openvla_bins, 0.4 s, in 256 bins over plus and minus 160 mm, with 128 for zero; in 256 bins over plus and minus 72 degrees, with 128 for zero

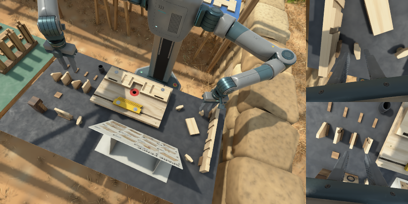R -444 -182 889, -13 47 88, 98 21 3, 42. L 322 44 1028, -13 47 87, -99 -3 -13, 40. Base. Camera 1748, 13 -47 -87

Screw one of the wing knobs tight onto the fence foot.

128 128 128 128 128 128 83 127 131 138 128 128 128 79 128 128 128
